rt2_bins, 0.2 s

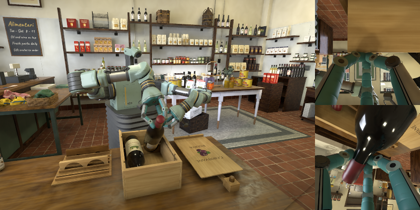R 646 -115 1044, 64 2 -77, 15 98 15, 15, tips 0 -35 146, 6 3 146, -4 3 145. L 473 -21 946, -22 -79 -57, 91 4 -40, 0, tips 0 2 145, 4 -6 145, -5 -6 147. Base. Camera 1161 -432 1282, -83 48 -27, 50 87 0

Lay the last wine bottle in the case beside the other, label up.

0 139 125 114 133 134 126 205 128 128 128 128 128 128 128 128 128 128 128 128 128 128 128 176 128 128 128 128 128 128 128 128 128 128 128 128
